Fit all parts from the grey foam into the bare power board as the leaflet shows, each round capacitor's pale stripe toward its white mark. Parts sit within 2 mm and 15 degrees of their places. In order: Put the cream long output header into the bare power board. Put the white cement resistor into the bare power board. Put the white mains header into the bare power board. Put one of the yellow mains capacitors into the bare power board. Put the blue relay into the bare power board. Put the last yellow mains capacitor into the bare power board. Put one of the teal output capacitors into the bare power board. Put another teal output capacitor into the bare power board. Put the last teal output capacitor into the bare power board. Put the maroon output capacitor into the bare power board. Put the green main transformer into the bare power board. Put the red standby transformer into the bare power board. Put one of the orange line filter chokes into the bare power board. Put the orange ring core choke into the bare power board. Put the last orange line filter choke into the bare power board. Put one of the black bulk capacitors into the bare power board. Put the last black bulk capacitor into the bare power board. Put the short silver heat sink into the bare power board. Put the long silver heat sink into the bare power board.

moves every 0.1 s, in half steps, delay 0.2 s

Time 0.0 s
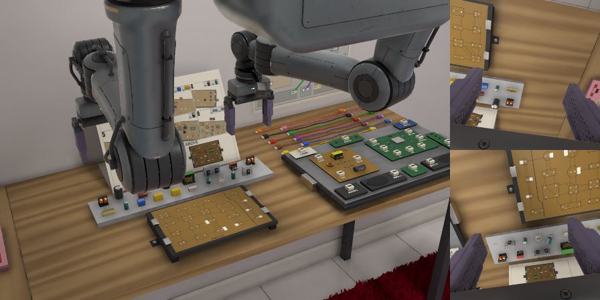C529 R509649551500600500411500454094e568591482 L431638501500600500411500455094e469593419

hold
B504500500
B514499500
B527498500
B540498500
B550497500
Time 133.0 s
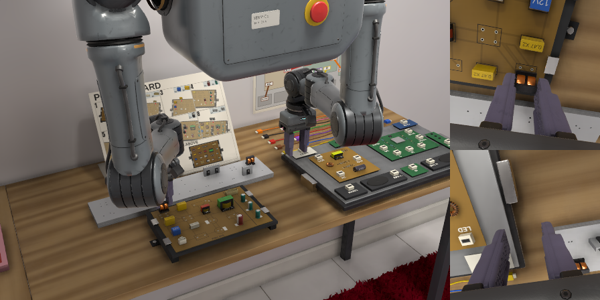C529 R544688589500600500411500454039e564622503 L452696536500600500411500455025e457622449

L500506502
hold
L500502500
L500502498
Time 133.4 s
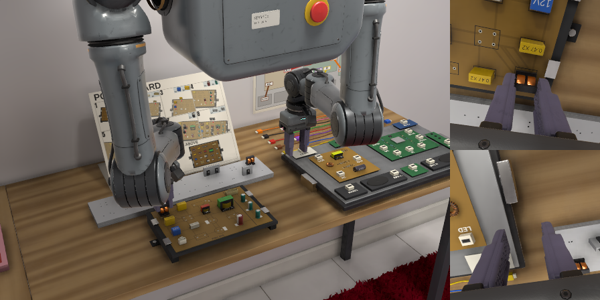C529 R544688589500600500411500454039e564622503 L452699536500600500411500454025e459622450

hold
hold
L498500500
hold
L500502502
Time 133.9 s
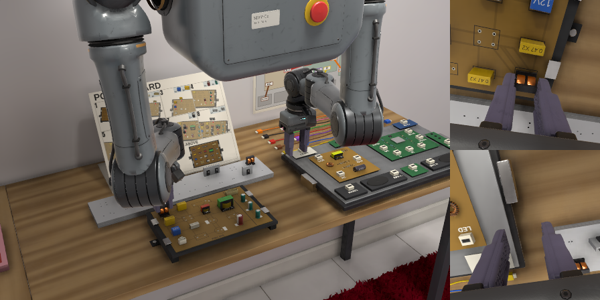C529 R544688589500600500411500454039e564622503 L452699536500600500411500454025e459622450

hold
L500502498
L500504498
L500506500
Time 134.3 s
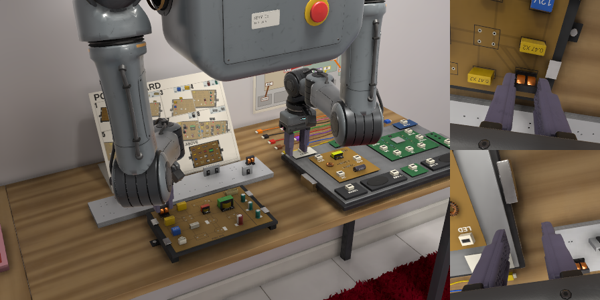C529 R544688589500600500411500454039e564622503 L452699536500600500411500454025e459622450

hold
hold
L500502500500500500517
hold
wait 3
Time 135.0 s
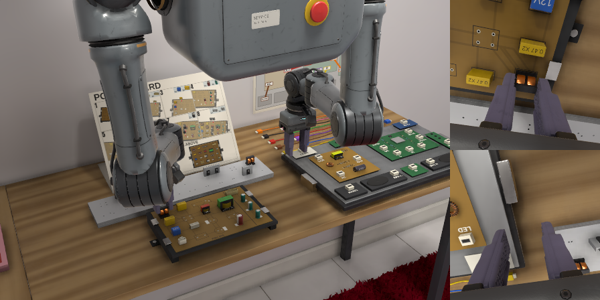C529 R544688589500600500411500454039e564622503 L452700536500600500411500454025e459622450

hold
hold
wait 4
L500496500
L500492500
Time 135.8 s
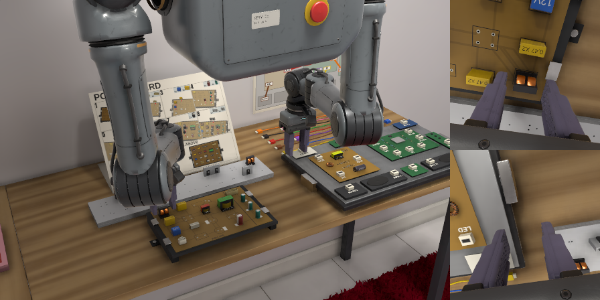C529 R544688589500600500411500454039e564622503 L452700536500600500411500454042e459622450

L500482500
L496476504
L482486534
L465498566
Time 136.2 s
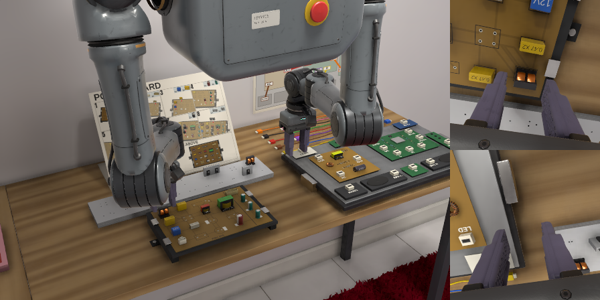C529 R544688589500600500411500454039e564622503 L452697536500600500411500454042e458622450

L455504587
L452506592
L453504588
L457504583
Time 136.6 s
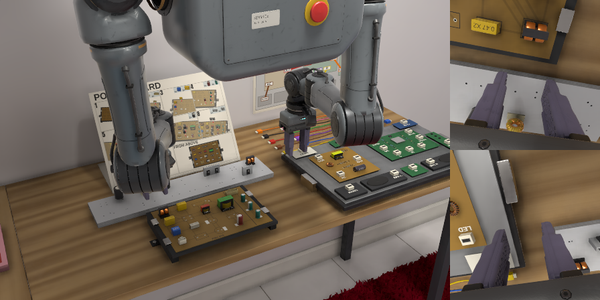C529 R544688589500600500411500454039e564622503 L443697553500600500411500454042e456623467

L465504564
L477502543
L488500519
hold
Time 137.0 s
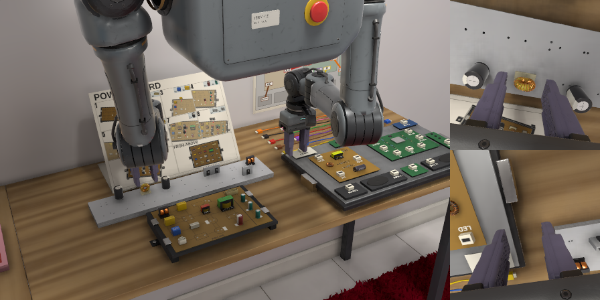C529 R544688590500600500411500454039e564622503 L436698567500600500411500454042e454620481

hold
hold
L500522500500502500500
L500540500
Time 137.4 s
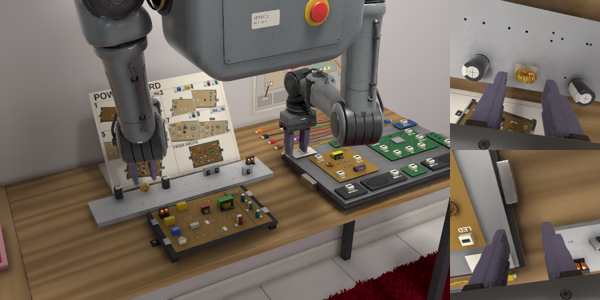C529 R544688589500600500411500454039e564622503 L435698569500600500411500454042e454620484

L500534500
L500522498
L498512498
L500504500
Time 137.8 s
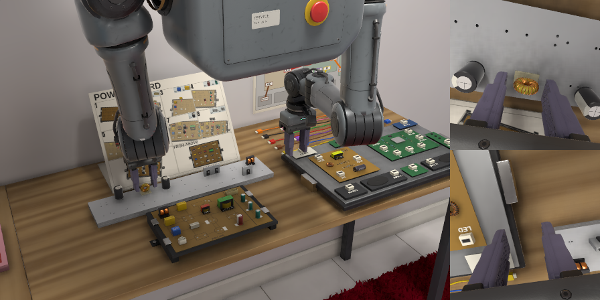C529 R544688589500600500411500454039e564622503 L435705568500600500411500455042e454619487

hold
L500498502500500500460
L500500500500500500460
L500500500500500500460
hold
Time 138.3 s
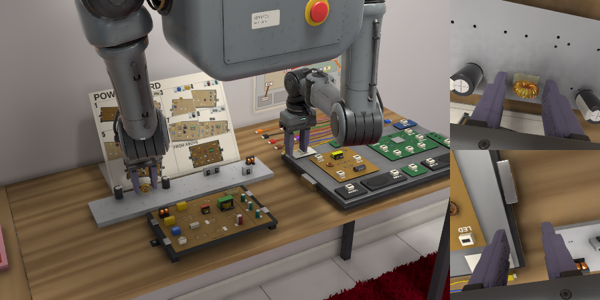C529 R544688589500600500411500454039e564622503 L435705569500600500411500455042e454619487

L500500500500500500471
hold
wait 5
L500486500
L500470498
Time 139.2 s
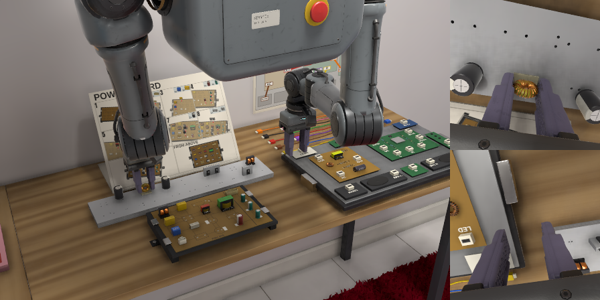C529 R544688589500600500411500454039e564622503 L435705569500600500411500455028e454619487

L509454487
L521444472
L541452449
L555470432
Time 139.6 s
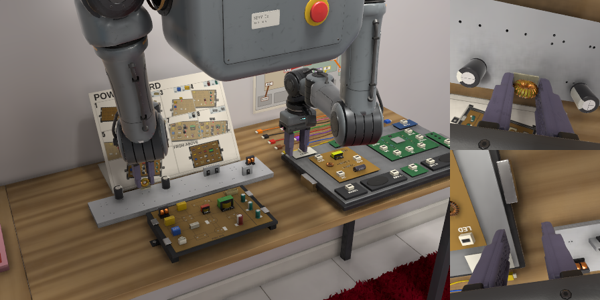C529 R544688590500600500411500454039e564622503 L436697567500600500411500455028e454621480

L562486425
L562496425
L562500425
L562500423
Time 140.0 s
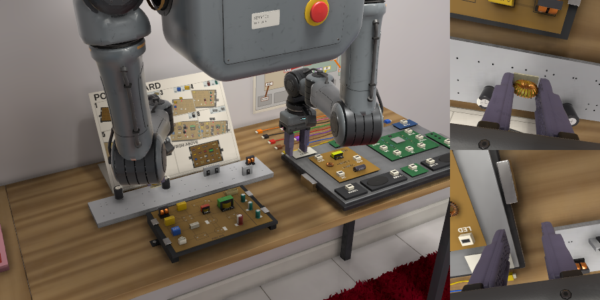C529 R544688589500600500411500454039e564622503 L448691552500600500411500455028e455623462

L562500423
L562500425
L560500425
L560502425
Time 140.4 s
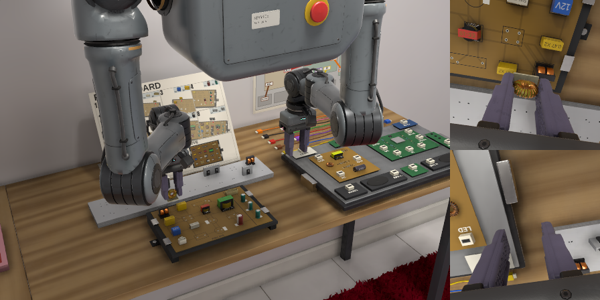C529 R544688589500600500411500454039e564622503 L462691535500600500411500455028e452622447

L559504429
L553508436e491490469
L535516456
L519522476
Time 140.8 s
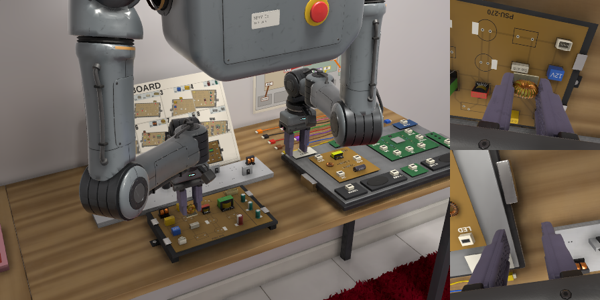C529 R544688589500600500411500454039e564622503 L473692520500600500411500455028e448620438

L507516491
hold
hold
hold
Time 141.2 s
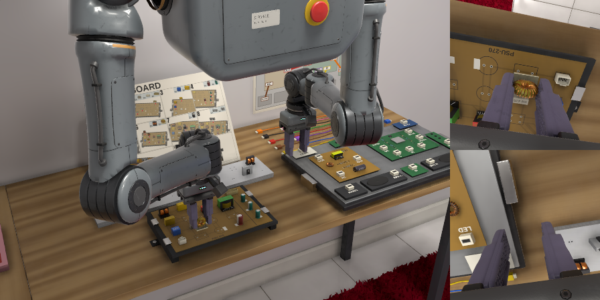C529 R544688589500600500411500454039e564622503 L478695513500600500411500455028e451619434

hold
L500498502
hold
L498500502
hold
L500500500
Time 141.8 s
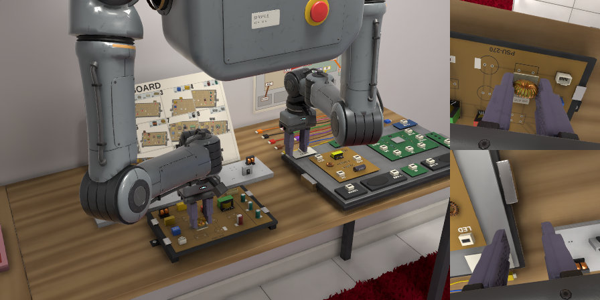C529 R544688589500600500411500454039e564622503 L478695514500600500411500455028e451619435

hold
L500506500
L498518500
L498522500502500500500
L500518498
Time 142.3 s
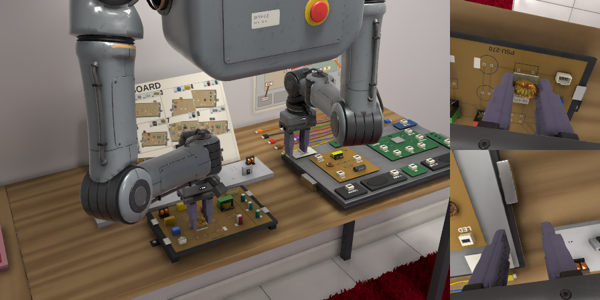C529 R544688589500600500411500454039e564622503 L478696514500600500411500455028e453619434

L500512498
L500510500
L500506500
L500504500
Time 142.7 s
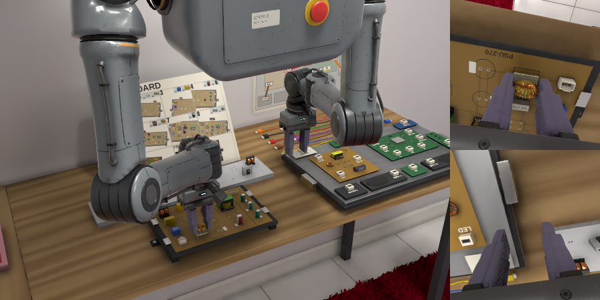C529 R544688589500600500411500454039e564622503 L478700514500600501411500455028e455619433

hold
L500502498
hold
L498502498
L498502500
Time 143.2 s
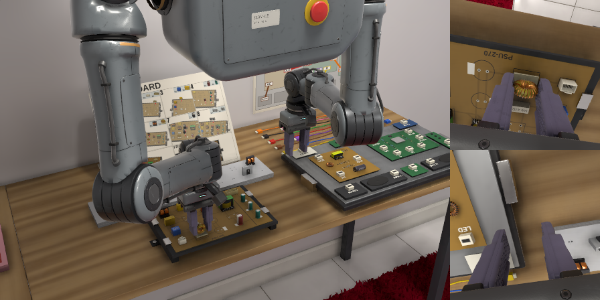C529 R544688589500600500411500454039e564622503 L478701514500600501411500455028e456618433

L500502500
L500504500
hold
L500506498
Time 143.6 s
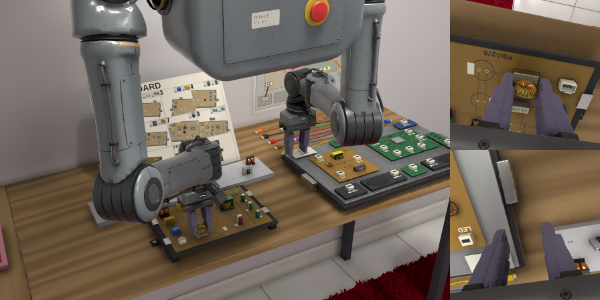C529 R544688589500600500411500454039e564622503 L478701514500600501411500455028e456619433

L500510500
hold
hold
L502504498
L502498498
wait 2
L500500500
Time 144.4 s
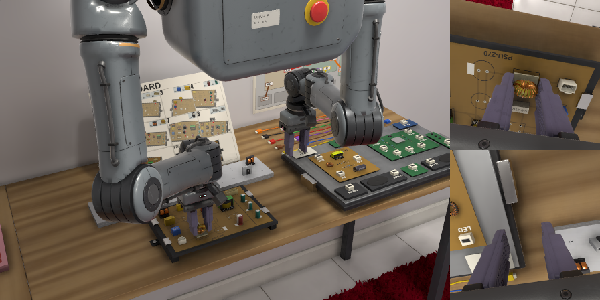C529 R544688589500600500411500454039e564622503 L478701514500600501411500455028e456619433

L500502500
hold
L498500500
L498500502
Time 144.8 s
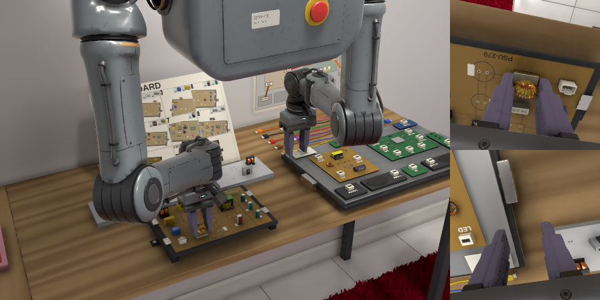C529 R544688589500600500411500454039e564622503 L478701513500600501411500455028e456618433

hold
L502500502
hold
L500502500
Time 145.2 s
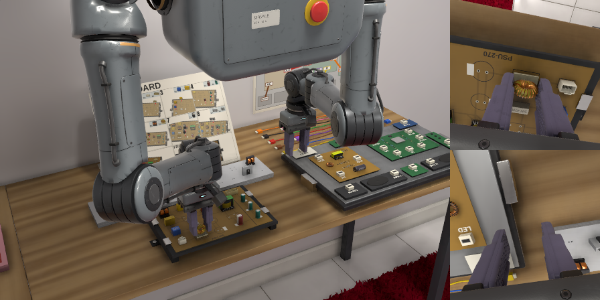C529 R544688589500600500411500454039e564622503 L478701514500600501411500455028e456619433

L500504498
L500504500
L500504500
L500504500
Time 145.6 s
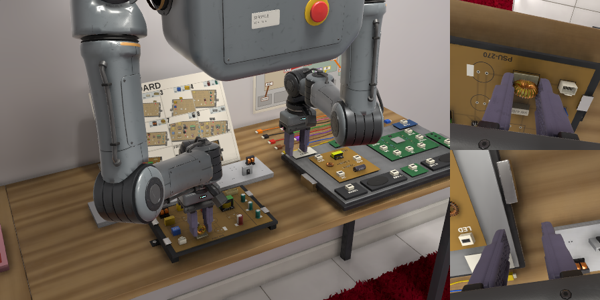C529 R544688589500600500411500454039e564622503 L478701514500600501411500455028e457618433

hold
hold
hold
L500500500500500500518
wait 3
